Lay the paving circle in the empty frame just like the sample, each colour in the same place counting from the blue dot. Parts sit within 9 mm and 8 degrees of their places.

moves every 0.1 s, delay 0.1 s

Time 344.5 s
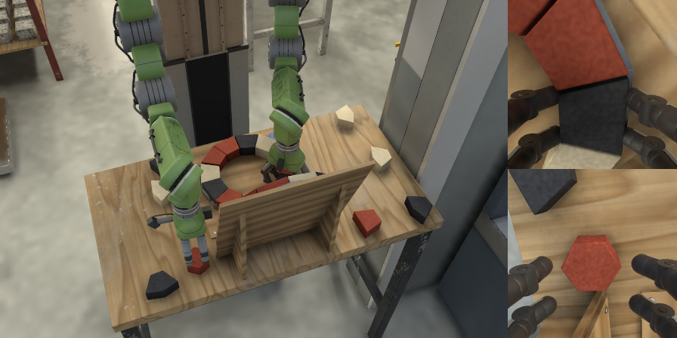C550 R459768414501600499481502598062t518461647i518539647m482539646r482461647e436716488 L516779470500600500590500456046t518531646i518469646m482469646r482531646e517727547

hold
hold
hold
hold
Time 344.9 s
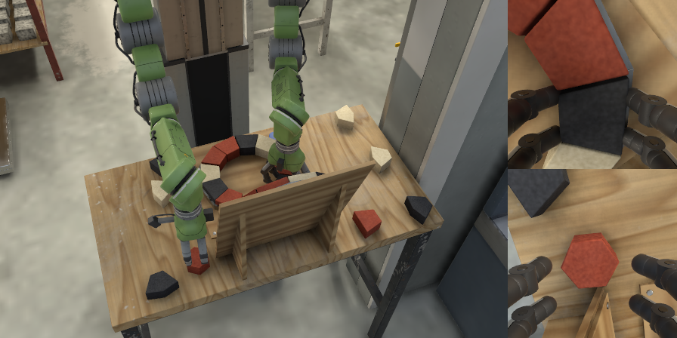C550 R459768414500600500482500598062t518461647i518539647m482539646r482461647e436715487 L516778470500600500590500456046t518531646i518469646m482469646r482531646e517727547

L501499500
hold
L501499501
hold
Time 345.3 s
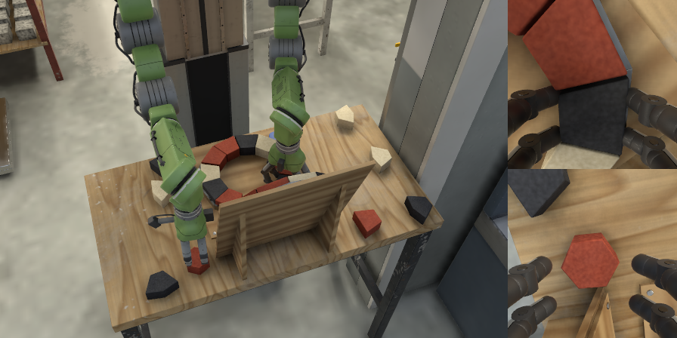C550 R459768414500600500482500598062t518461647i518539647m482539646r482461647e436715487 L516779470500600500590500456046t518531646i518469646m482469646r482531646e517727547

hold
hold
R500506500500497500500
R501512499500495500500
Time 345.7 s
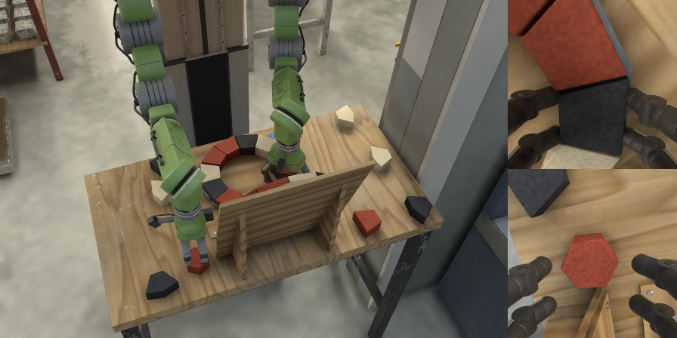C550 R459768414500600500481500598062t518461647i518539647m482539646r482461647e436716487 L516779470500600500590500456046t518531646i518469646m482469646r482531646e517727547

R501517499500495500500
R501519500500495500500
R500518501
R500516501
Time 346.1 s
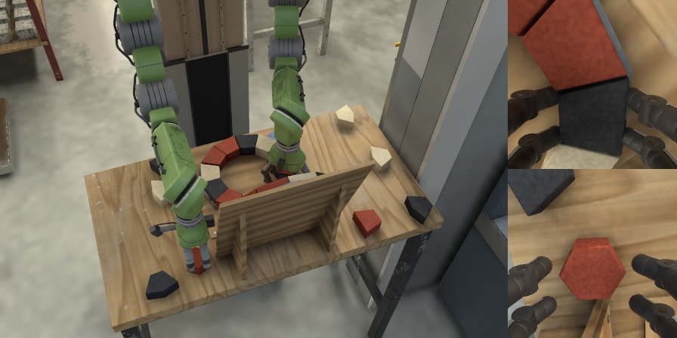C550 R459776413500600500474499597062t518461647i518539647m482539646r482461647e436717487 L516779470500600500590500456046t518531646i518469646m482469646r482531646e517727547

R500511501
R500506501
hold
R500500501
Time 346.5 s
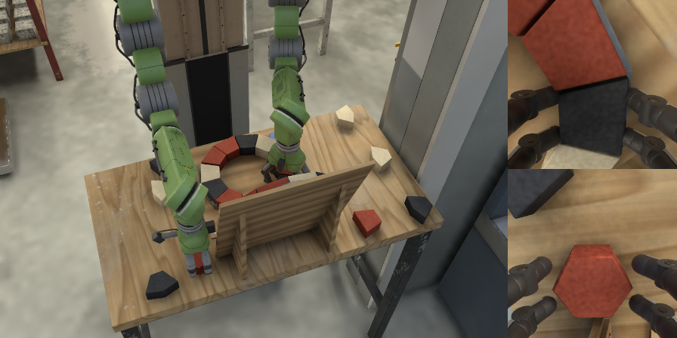C550 R459780413500600500474500596062t518461647i518539647m482539646r482461647e436718487 L516779470500600500590500456046t518531646i518469646m482469646r482531646e517727547

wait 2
Rt500503500i500497500m500497500r500503500 L500500501t500485496i500523494m500523494r500478494
Rt500505500i500495500m500495500r500505500 Lt500495499i500508499m500508499r500492499
Rt500505500i500495500 Lt500501500i500499500m500499500r500501500
Rt500505500i500495500m500495500r500505500 Lt500501500i500499500m500499500r500501500
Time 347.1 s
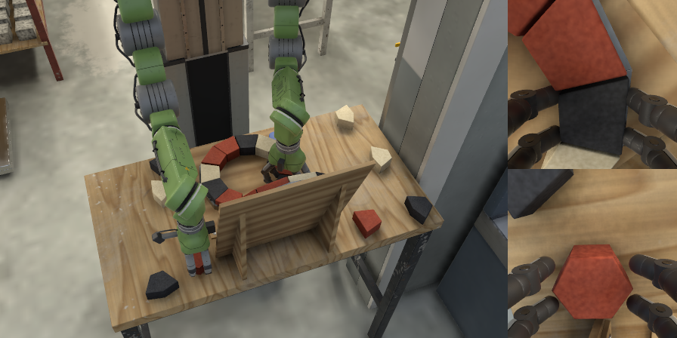C550 R459780413500600500474500597054t518465647i518535647m482535646r482465647e436718487 L516779470500600500590500456049t518532646i518467646m482468646r482532646e517727547

Rt500505500i500495500m500495500r500505500 Lt500502500i500499500m500499500r500501500
Rt500505500i500495500m500495500r500505500 Lt500502500i500498500m500498500r500502500
Rt500505500i500495500m500495500r500505500 Lt500506500i500495500m500495500r500505500
Rt500505500i500495500m500495500r500505500 Li500494500m500493500r500506500
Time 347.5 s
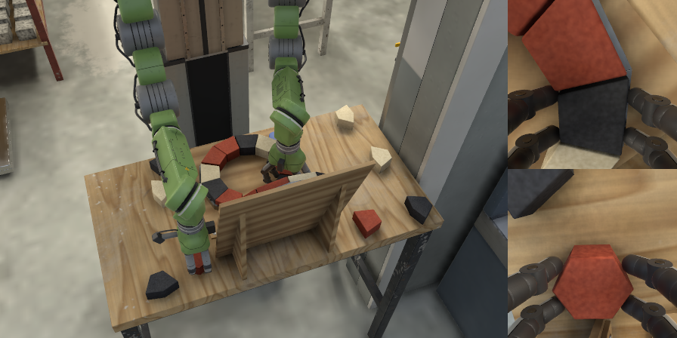C550 R459781413500600500474500597044t518471647i518530647m482530647r482470647e436718487 L516779470500600500590500456055t518535646i518465646m482465646r482535646e517727547

Rt500501500i500499500m500501500r500505500 Lm500495500
Rt500505499i500493499m500494499r500506499
Rt500513496i500482495m500482495r500518495 Li500499500
Rt500521493i500471490m500470490r500528490
R500498501t500522492i500469488m500469488r500530488 L500498501
R500492501m500470489 L500492501
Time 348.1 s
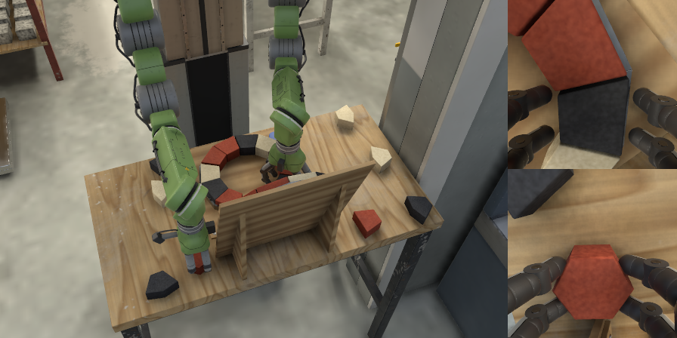C550 R459781413500600500474500597039t519473646i518528647m482528646r482473647e436718487 L516779470500600500590500456063t518539646i518460646m482460646r482539646e517727547

R500484501m500471489 L501486501
R500478502t499520493 L505482500500498500500
R498476504 L512480499500496500500
R495479515500502500500 L527482497500490500500
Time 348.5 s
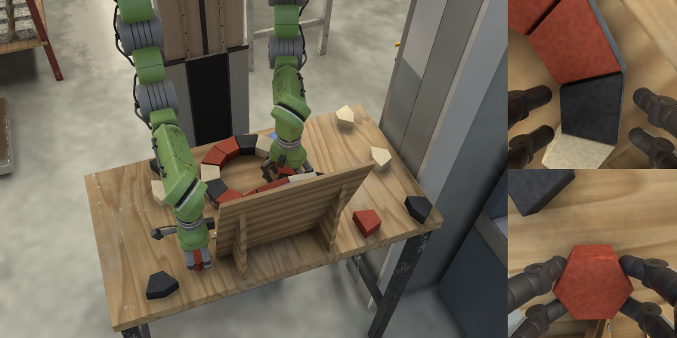C550 R459774414500600500474500597038t519473646i518528646m482528646r482473646e436716488 L518773470500600500591500458063t518539646i518460646m482460646r482539646e517726545

R492482529500505500500 L542487495500484500500
R495488547501508500500 L554492493500480500500
R503491560501510500500 L559495490500478500500
R515494566501511500500 L560498487500477500500
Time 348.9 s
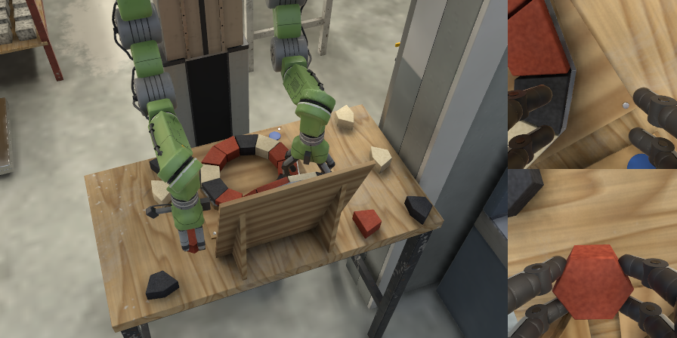C550 R457768428500600500482500598038t519473646i518528646m482528646r482473646e432720503 L536768467499600500598500481063t518539646i518460646m482460646r482539646e522724539

R526496565501511500500 L558499482500477499500
R534498562501511500500 L555499473500477499500
R538500559501511500500 L549499465500478499500
R541501557501511500500 L537499458500479499500
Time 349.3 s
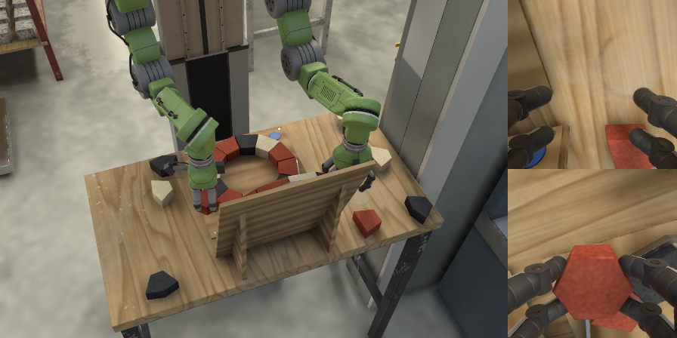C550 R468766454500600499498501600038t519473646i518528646m482528646r482473646e428723519 L561768457499600500599501514063t518539646i518460646m482460646r482539646e532719524

R542502555501511500500 L524499458499481499500
R541503552501511499500 L512498469499487499500
R536502546501509499500 L503498483499493499500
R525501532501506499500 L499498493499497499500
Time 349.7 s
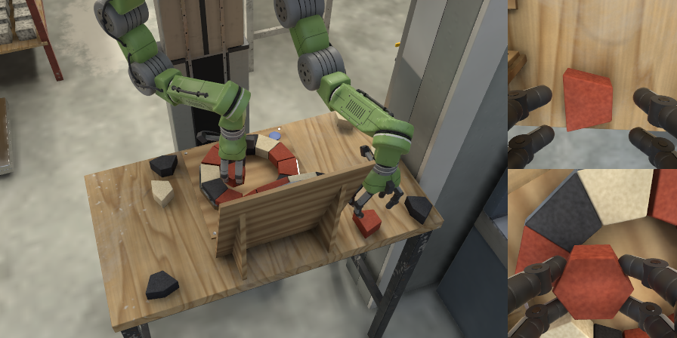C550 R486768476499600499514501599038t519473646i518528646m482528646r482473646e427725522 L570768442499600501593501537063t518539646i518460646m482460646r482540646e538713512

R514500519501504499500
R505500508
hold
hold
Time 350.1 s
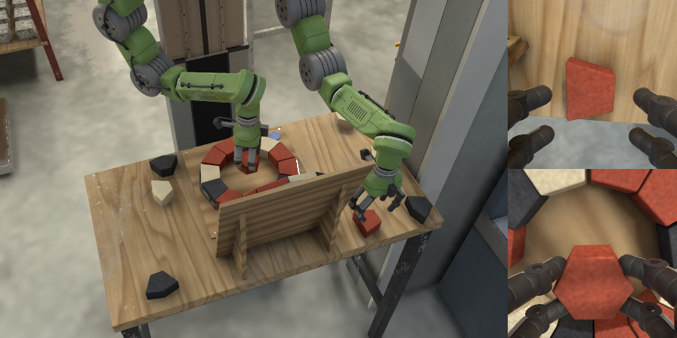C550 R491768483500600500519500598038t519473646i518528646m482528646r482473646e428725522 L570768441500600500592500538063t518539646i518460646m482460646r482540646e538713511

hold
R500499501
hold
L498498502
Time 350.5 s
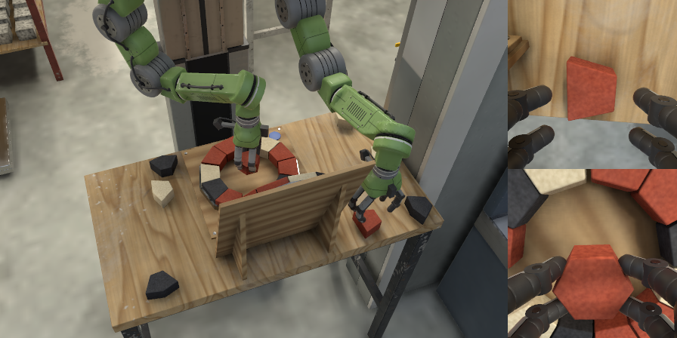C550 R491768483500600500519500598038t519473646i518528646m482528646r482473646e428725522 L570768441500600500592500538063t518539646i518460646m482460646r482540646e538713511

hold
hold
hold
R499500500 L499506500
R500502500 L499512501
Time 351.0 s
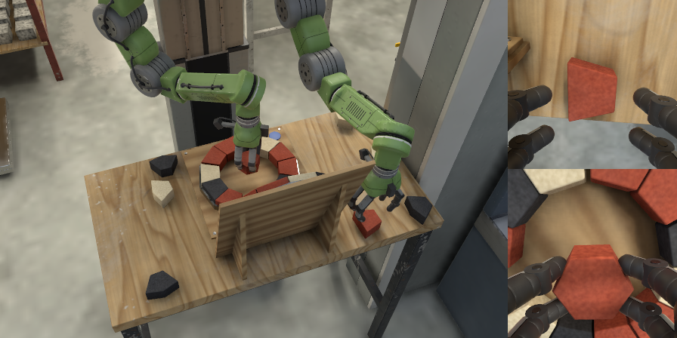C550 R491768483500600500519500598038t519473646i518528646m482528646r482473646e428725522 L570768441500600500592500538063t518539646i518460646m482460646r482540646e538713511

R500504500 L499517501
R500506500 L500519501
R499508501 L500518501
R499511501 L499515501
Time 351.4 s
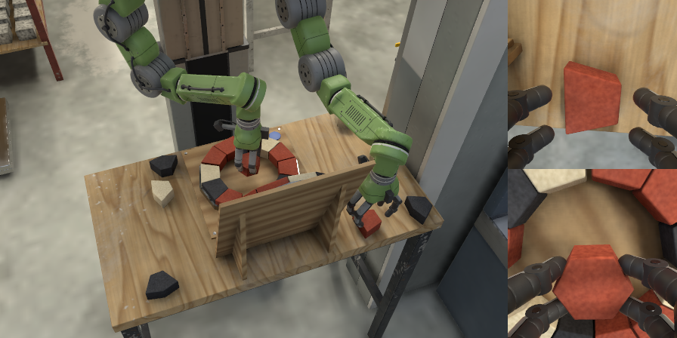C550 R492770482500600500519500598038t519473646i518528646m482528646r482473646e428726522 L570776441500600500592500538063t518539646i518460646m482460646r482540646e538714512

R499513501 L499511501
R499514501 L499507501
R499512501 L499502500
R500509501 L499500501
